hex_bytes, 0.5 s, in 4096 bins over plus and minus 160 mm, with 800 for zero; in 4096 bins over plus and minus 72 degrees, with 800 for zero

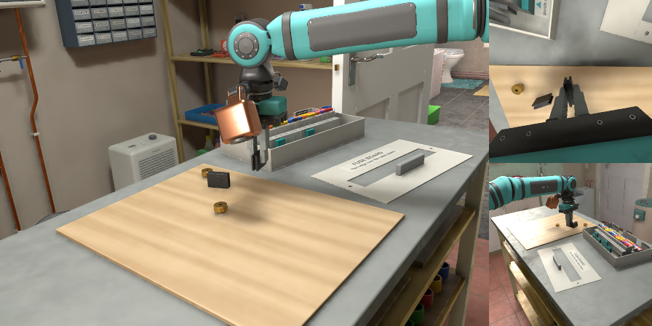R 13 304 842, 0 100 0, 91 0 -43, 12. Base. Camera 377, -2 35 94, 100 6 0

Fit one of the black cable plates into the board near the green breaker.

C455946008007FA8ECFFF800800800
